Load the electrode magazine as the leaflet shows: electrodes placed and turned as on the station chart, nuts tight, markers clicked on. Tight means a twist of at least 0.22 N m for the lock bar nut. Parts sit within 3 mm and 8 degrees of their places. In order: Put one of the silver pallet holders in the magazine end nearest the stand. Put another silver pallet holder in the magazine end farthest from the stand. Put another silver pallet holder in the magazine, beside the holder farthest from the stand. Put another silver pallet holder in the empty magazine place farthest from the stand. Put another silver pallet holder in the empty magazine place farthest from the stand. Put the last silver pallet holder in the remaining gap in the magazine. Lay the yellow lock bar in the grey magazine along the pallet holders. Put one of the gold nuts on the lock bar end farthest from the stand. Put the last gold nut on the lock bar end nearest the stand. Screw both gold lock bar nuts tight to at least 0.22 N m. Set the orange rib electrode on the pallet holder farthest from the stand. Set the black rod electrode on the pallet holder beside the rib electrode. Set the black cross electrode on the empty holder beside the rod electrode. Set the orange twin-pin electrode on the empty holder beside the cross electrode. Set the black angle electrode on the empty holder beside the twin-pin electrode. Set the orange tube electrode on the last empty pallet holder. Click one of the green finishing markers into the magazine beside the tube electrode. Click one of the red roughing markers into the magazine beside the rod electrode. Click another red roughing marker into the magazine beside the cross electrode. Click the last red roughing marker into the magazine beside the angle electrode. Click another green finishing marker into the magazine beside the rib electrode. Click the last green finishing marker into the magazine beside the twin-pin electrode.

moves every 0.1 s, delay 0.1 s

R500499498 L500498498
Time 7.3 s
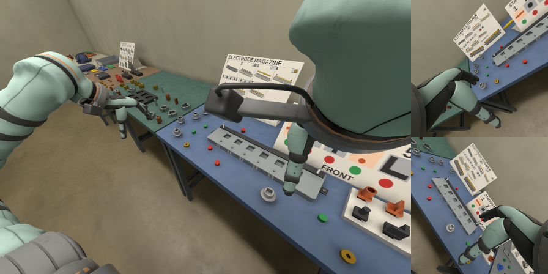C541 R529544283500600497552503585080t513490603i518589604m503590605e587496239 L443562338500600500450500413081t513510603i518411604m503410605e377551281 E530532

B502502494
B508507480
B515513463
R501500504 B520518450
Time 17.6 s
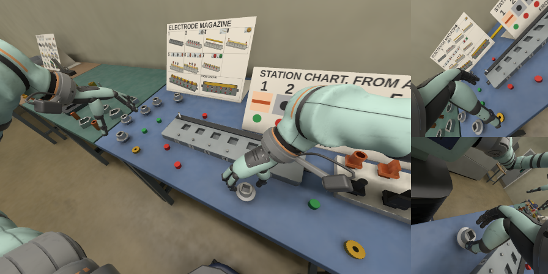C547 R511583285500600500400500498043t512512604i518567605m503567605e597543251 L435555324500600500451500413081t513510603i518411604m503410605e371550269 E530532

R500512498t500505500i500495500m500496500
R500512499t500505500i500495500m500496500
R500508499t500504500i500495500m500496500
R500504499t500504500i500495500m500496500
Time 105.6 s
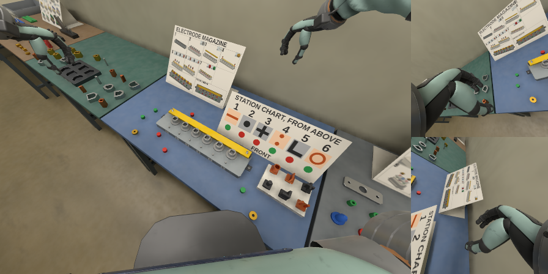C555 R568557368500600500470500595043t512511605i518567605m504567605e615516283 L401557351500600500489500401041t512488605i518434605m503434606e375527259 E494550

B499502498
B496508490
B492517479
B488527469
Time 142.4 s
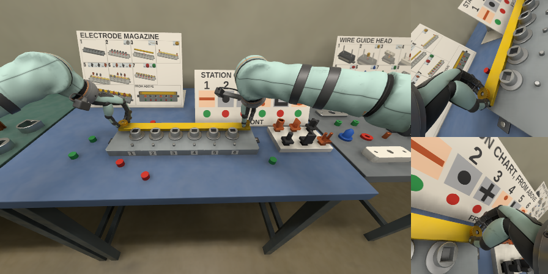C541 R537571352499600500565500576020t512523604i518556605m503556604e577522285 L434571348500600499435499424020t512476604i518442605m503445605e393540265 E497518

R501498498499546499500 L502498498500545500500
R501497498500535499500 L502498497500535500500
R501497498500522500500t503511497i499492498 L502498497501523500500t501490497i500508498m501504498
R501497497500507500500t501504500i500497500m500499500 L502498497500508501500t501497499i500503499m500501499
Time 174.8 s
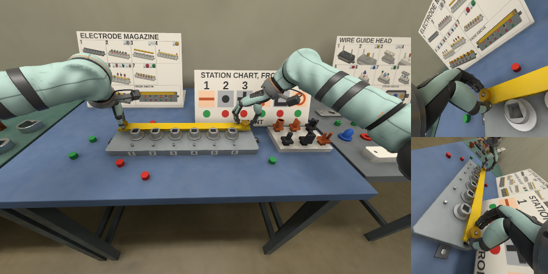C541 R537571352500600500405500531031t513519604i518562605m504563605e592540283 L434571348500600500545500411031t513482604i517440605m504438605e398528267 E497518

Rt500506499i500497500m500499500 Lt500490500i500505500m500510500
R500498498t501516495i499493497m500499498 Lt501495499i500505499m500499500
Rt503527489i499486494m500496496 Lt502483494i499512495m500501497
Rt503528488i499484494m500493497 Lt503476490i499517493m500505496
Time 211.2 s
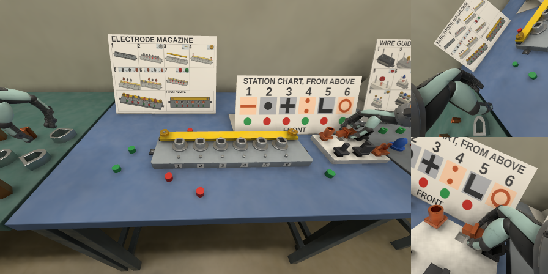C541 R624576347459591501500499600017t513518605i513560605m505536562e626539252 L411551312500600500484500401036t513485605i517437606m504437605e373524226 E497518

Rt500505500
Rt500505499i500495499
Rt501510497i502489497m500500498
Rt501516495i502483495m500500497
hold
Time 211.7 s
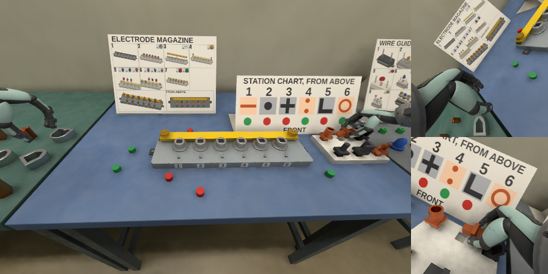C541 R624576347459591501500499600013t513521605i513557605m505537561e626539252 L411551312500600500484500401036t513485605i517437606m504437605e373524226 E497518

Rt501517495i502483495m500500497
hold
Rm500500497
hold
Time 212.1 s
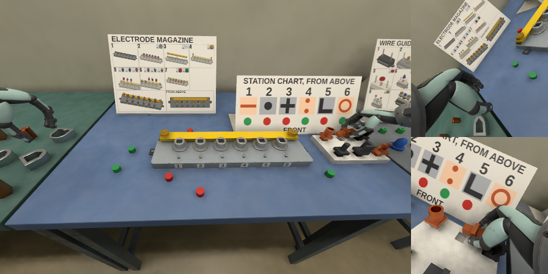C541 R624576347459591501500499600012t513522604i513557605m505537558e626539252 L411551312500600500484500401036t513485605i517437606m504437605e373524225 E497518

hold
R499484499m500500498
R498471499
R489465497502497498500
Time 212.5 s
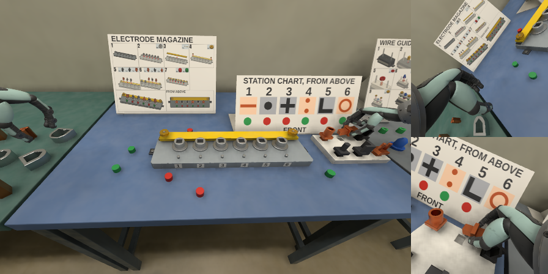C541 R624570347459591501500499600012t512522604i513557605m505537555e625538252 L411551312500600500484500401036t513485605i517437606m504437605e373524225 E497518

R477465495504494496500m500501498
R467471494507491494500
R459479493509489492500e502488491
R455485492509488491500e502491492
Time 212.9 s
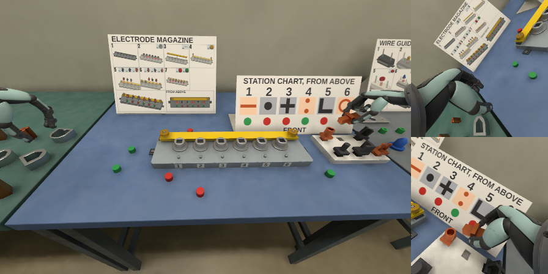C541 R613560346466594504490492599013t512522604i513557605m505538553e626534249 L411551312500600500484500401036t513485605i517437606m504437605e373524226 E497518

R453488492509487491500
R453491492509487491500
R453492493510487491500
R452494492510487492500
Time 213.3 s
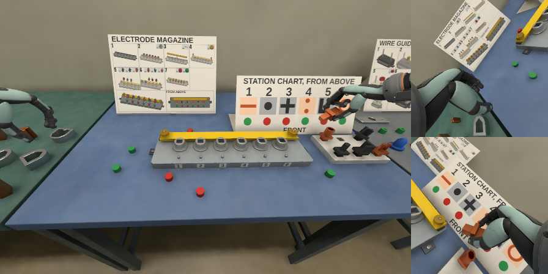C541 R591555343481597514467480592013t512522604i513557605m505538553e627531246 L411551312500600500484500401036t513485605i517437606m504437605e373524226 E497518

R452495492509487492500
R453495492509487491500
R453496492510486491500
R453497492510487491500
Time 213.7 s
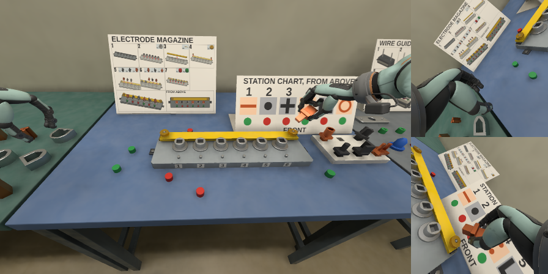C541 R570554340490596526446473580013t512522604i513557605m505538553e626531249 L411551312500600500484500401036t513485605i517437606m504437605e373524226 E497518

R453498491509487491500e490501518
R453498491509487491500e488500520
R453498492510487492500
R454500492510487491500
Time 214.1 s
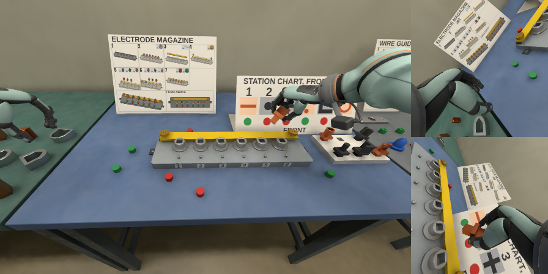C541 R550554338498592538428472563013t512522604i513557605m505538553e621531257 L412551312500600500484500401036t513485605i517437606m504437605e373524226 E497518

R454500491510487491500
R454501491510487491500
R454501492510487491500
R455502492509487491500
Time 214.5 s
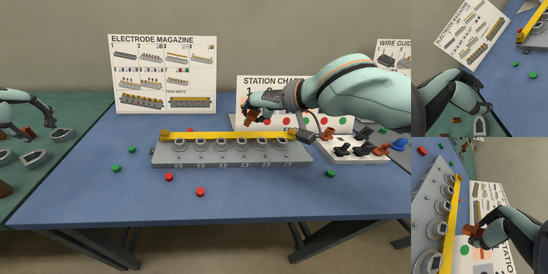C541 R529555335502586552413476544013t512522604i513557605m505538553e613533268 L412551312500600500484500401036t513485605i517437606m504437605e373524225 E497518

R455502492509487491500
R455503491510487491500
R455504491510487491500e468503523
R455504492510487491500e467502521
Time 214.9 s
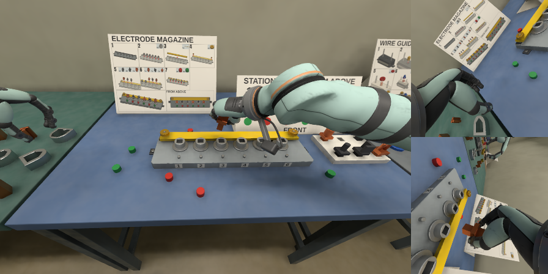C541 R509557332502577564404484522013t513522604i513557605m505538553e600535279 L412551312500600500484500401036t513485605i517437606m504437605e373524225 E497518

R456505492509487492500
R457507492509487492500
R459510492509488492500
R468511494508491493500
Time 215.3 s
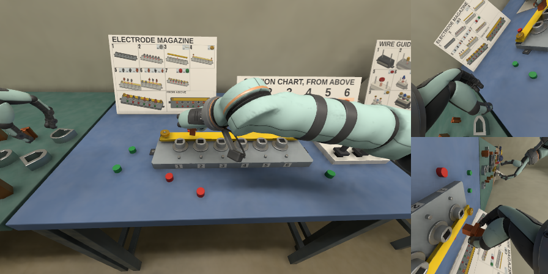C541 R489561330499567574400496502013t513522604i513557605m505538553e585537287 L412551312500600500484500401036t513485605i517437606m504437605e373524225 E497518

R479510495505494495500
R490505496503496498500
R499501498
R502499499
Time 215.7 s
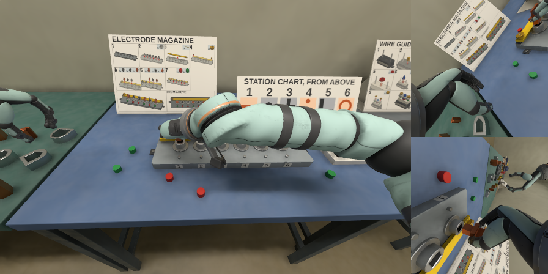C541 R483564329497563577400501496013t513522604i513557605m505538553e580539288 L412551312500600500484500401036t513485605i517437606m504437605e374524225 E497518

hold
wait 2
R502498499
R503498499
hold
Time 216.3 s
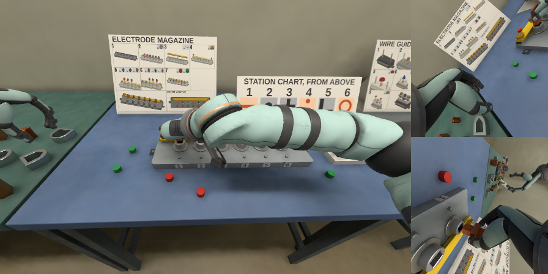C541 R483564329497563577400500496013t513522604i513557605m505538553e580539288 L412551312500600500484500401036t513485605i517437606m504437605e373524225 E497518

hold
hold
R501498498501500502500
R502499497504499506500
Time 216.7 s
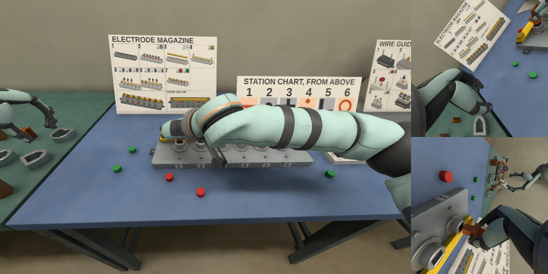C541 R484564329497563577400500496013t513522604i513557605m505538553e581539288 L412551312500600500484500401036t513485605i517437606m504437605e373524225 E497518

R503501497506499508500
R504501498507500507500
R503501498505500505500
R501501497
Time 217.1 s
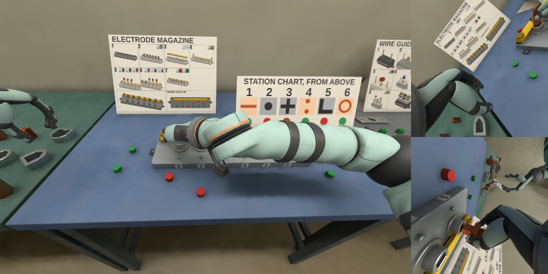C541 R484565328490556583401490495013t513522604i513557605m505538553e584547287 L412551312500600500484500401036t513485605i517437606m504437605e373524225 E497518

R501500498501500501500
R502499498
R503499498500500500500
R503499498499500499500
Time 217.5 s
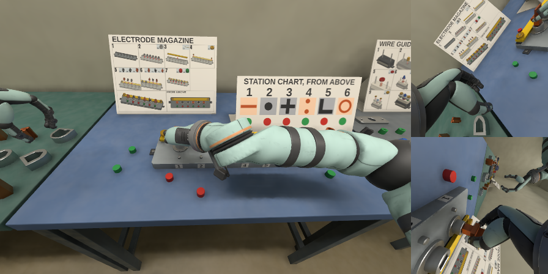C541 R485566328489555583401489494013t513522604i513557605m505538553e585548287 L412551312500600500484500401036t513485605i517437606m504437605e373524225 E497518

R501500498498500497500
R499500499496500496500
R499500500495500496500
R499500501496500495500
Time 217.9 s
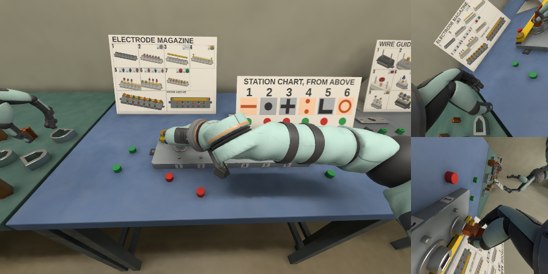C541 R484567328492560580400494495013t513522604i513557605m505538553e584544288 L412551312500600500484500401036t513485605i517437606m504437605e373524225 E497518

R499501501496500495500
R499502500496500496500
R500502500
R501502499499500499500
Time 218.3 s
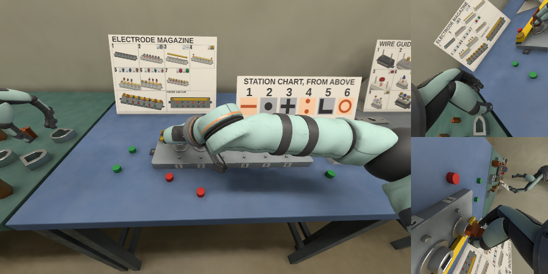C541 R484568329496564577400500495013t513522604i513557605m505538553e581542288 L412551312500600500484500401036t513485605i517437606m504437605e373524225 E497518

R501502498
R500502499
R501501499
hold
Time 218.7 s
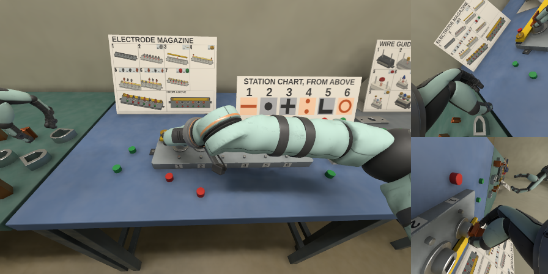C541 R484570329496564576400500495013t513522604i513557605m505538553e581543288 L412551312500600500484500401036t513485605i517437606m504437605e373524225 E497518

hold
Rt501512497i502487496
Rt500504499i500495499
Rt500499500i500501500
Rt500499500i500501500
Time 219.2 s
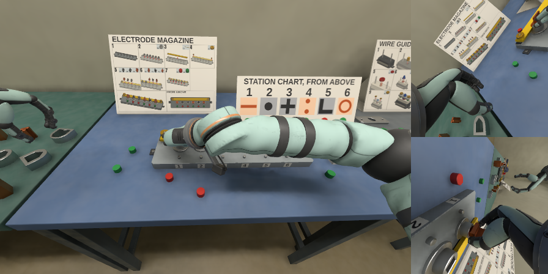C541 R484570329496564576400500495014t513521604i512557606m505538553e581543288 L412551312500600500484500401036t513485605i517437606m504437605e373524225 E497518

Rt500499500i500502500
Rt500498500i500502500
Rt500495500i500505500m500500501
Rt500492500i500507500m500499505
Rt500494500m500500505
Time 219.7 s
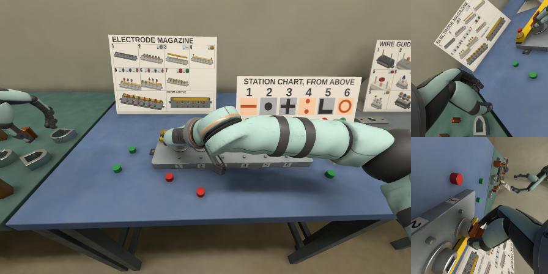C541 R484570329496564577400500495019t513518605i512561606m505538553e581543288 L412551312500600500484500401036t513485605i517437606m504437605e373524226 E497518

Rm500500505
Rm500500505
hold
hold
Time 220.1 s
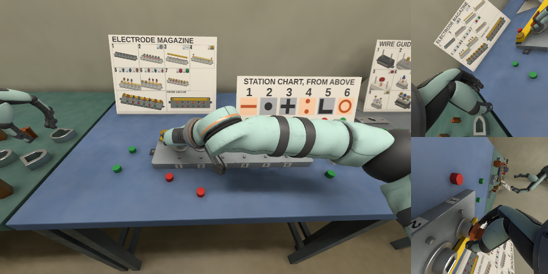C541 R484570329496564577400500495027t513512605i512567606m505537560e581543288 L412551312500600500484500401036t513485605i517437606m504437605e373524226 E497518

hold
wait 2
R501495499
R501485499
R502474499499501501500t500498500i500502500
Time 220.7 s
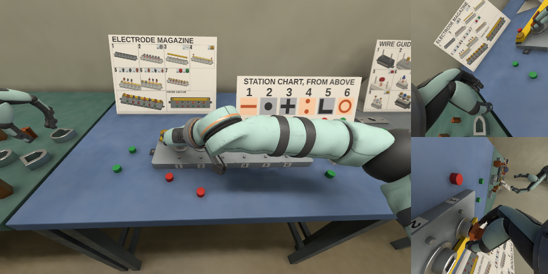C541 R484569329496564576400500495027t513512605i512567606m505537562e581541288 L412551312500600500484500401036t513485605i517437606m504437605e373524225 E497518

R508466497492506502500t500496500i500504500e502473496
R515465496484511504500
R522471496478515506500
R526480495473518507500
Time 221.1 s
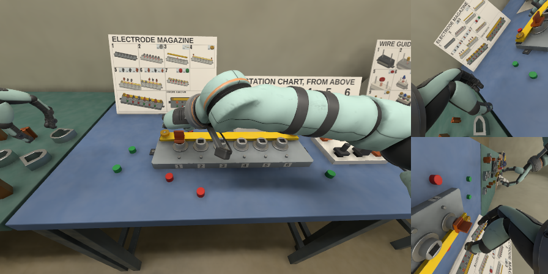C541 R488556328501576565400496507032t513509605i512570606m505537562e583529286 L412551312500600500484500401036t513485605i517437606m504437605e374524226 E497518

R528487495471519508500
R528490496472519508500
R527493496473519507500
R525495496475517506500
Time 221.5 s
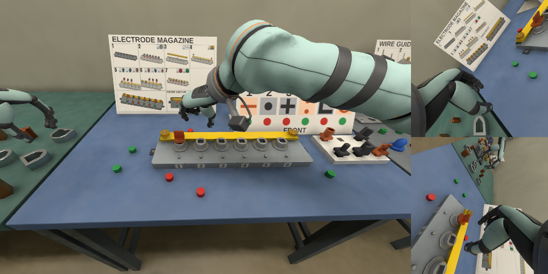C541 R499552325504595532406493534032t513508605i512570606m505537562e588525283 L412551312500600500484500401036t513485605i517437606m504437605e373524226 E497518

R520497497481513505500
R514498498487509503500
R508498498493505501500
R503498498498501500500
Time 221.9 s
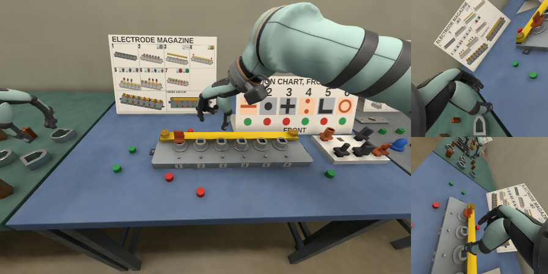C541 R507551323500600501416500554032t513508605i512570606m505537562e592523280 L412551312500600500484500401036t513485605i517437606m504437605e373524225 E497518

hold
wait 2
Rt500498500i501503500m500500504
Rt500492501i502509501m499501518
Rt500486500i504514500m498518535
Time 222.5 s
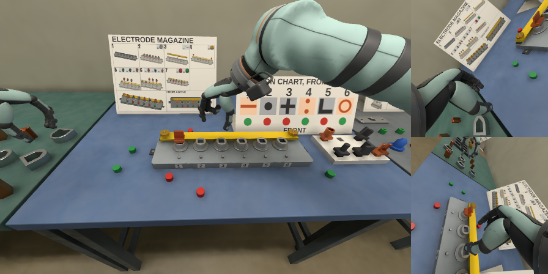C541 R508551323500600500416500554034t513507605i513572606m505536565e592523280 L412551312500600500484500401036t513485605i517437606m504437605e373524225 E497518

Rt500484499i504512499m498546537
Ri503509498m499545523
Rm500533507
Rm500516500
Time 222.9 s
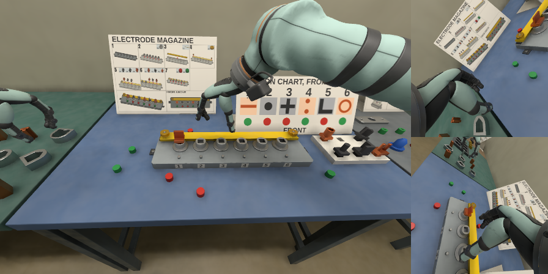C541 R508551323500600500416500554080t513491604i517588605m503579606e592523280 L412551312500600500484500401036t513485605i517437606m504437605e373524225 E497518

hold
Rt500499500
R503499499500501500500t500507501i500497501m500498500
R515500500500504500500t500513501i500492501m500492499
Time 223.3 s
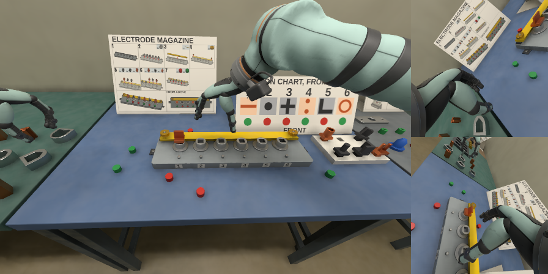C541 R508551323500600500416500555080t513490603i517589604m503589606e593523280 L412551312500600500484500401036t513485605i517437606m504437605e373524225 E497518

R531500500500508500500t500515501i500489501m500489500
R548501500500513500500t500512500i501488500m500488500
R560503500500517500500t500512500i501489500m500488500
R564504500500519500500t500507500i500489500m500488500
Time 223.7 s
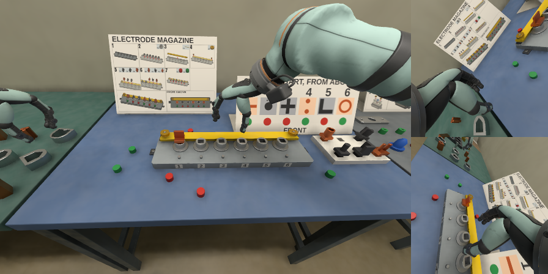C541 R524552323500600500426500567056t513506605i518575606m503576605e607523270 L412551312500600500484500401036t513485605i517437606m504437605e373524225 E497518

R565504500500519500500t500505500i499500500m501500500
R565504501500518500500t500509499i500498500m500500499
R565504501499518499500t500502500i500496500m500495500
R565505500499519499500i500496500m500495500
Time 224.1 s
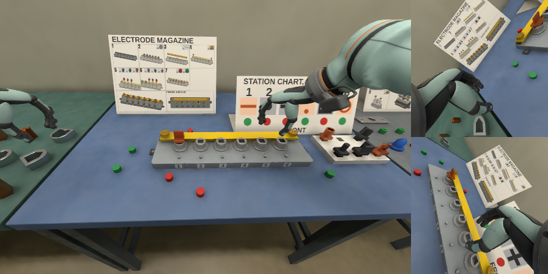C541 R552555324499600501447499585042t513516604i518570606m504571605e621525254 L411551313500600500484500401036t513485605i517437606m504437605e373524226 E497518

R565506500500519499500i500496499m500495500
R565506500500518499500t500504500m500500499
R564507501500518500500t501510498i500495499m500499499
R561509501500518499500t500499500i500500501m500499500
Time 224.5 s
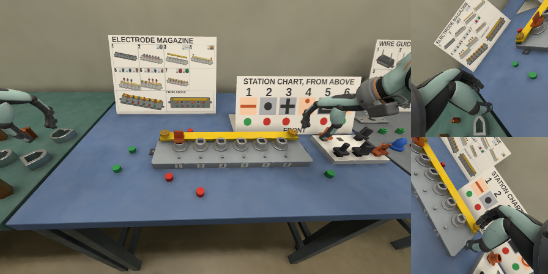C541 R580558324499600500473500596036t513517604i518564605m504566605e628526239 L411551313500600500484500401036t513485605i517437606m504437605e373524226 E497518

R556510500500517499500i500501501m500499501
R542511499500512499500
R527511499500508499500
R513506500
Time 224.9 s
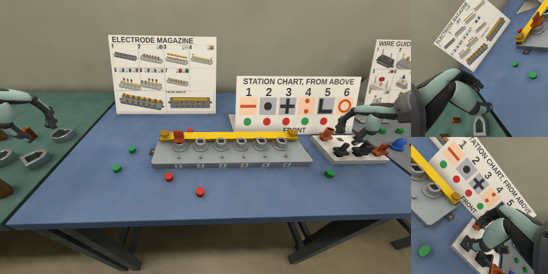C541 R601563325500600500494500600037t512515604i518564606m504565605e630526232 L411551313500600500484500401036t513485605i517437606m504437605e373524226 E497518

hold
R499499499500500500500
hold
R500500499
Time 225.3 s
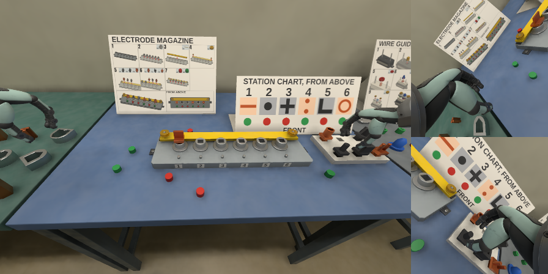C541 R603564325500600500496500600037t512515604i518564606m504565605e630526232 L411551313500600500484500401036t513485605i517437606m504437605e373524226 E497518

R499507499
R499516499
R500519500
R500518499t500503500i500496500m500497500
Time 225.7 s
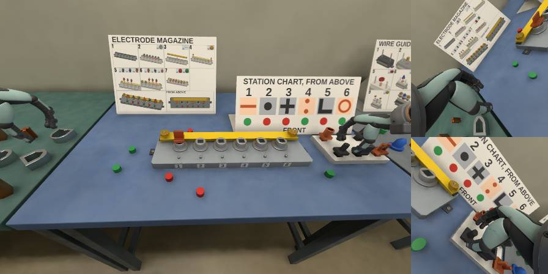C541 R603571325500600500496500600037t512515604i518564606m504565605e631526232 L411551313500600500484500401036t513485605i517437606m504437605e373524226 E497518

R499513499t500505500i500494500m500495500
R500508499t500505500i500494500m500495500
Rt500505500i500494500m500495500
Rt500504500i500494500m500495500
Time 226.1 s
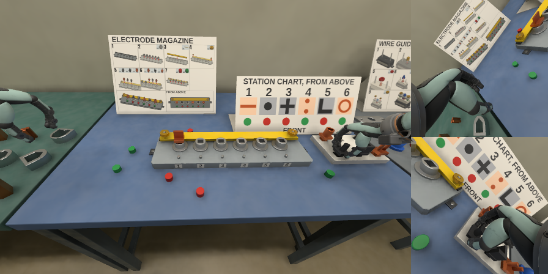C541 R603575325500600500496500600027t513519605i518558606m504559605e631527232 L411551313500600500484500401036t513485605i517437606m504437605e373524226 E497518

Rt500499500i500499500m500495500
Rt500503500i500496499m500499500
Rt501511498i500492498m500498499
Rt502518495i500488496m500496498
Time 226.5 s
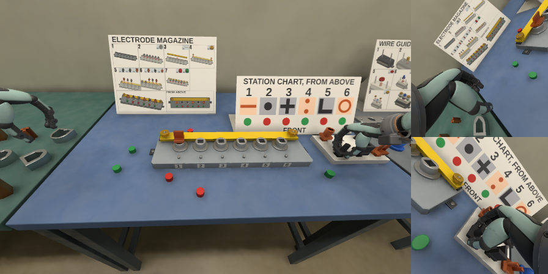C541 R603575325500600500496500600025t513519605i518557606m504557606e631527232 L411551313500600500484500401036t513485605i517437606m504437605e373524226 E497518

Rt502518495i499487496m500495498
Rt501519495i499486496m500493498
R500496499
R500492499
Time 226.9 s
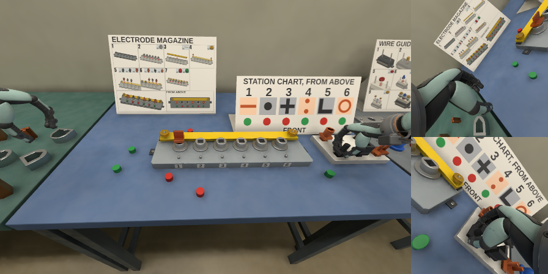C541 R603575325500600500496500600023t513521605i517556606m503557605e631527232 L411551313500600500484500401036t513485605i517437606m504437605e373524226 E497518

R499488499t502518494
R499486498
R500486498
R500487499
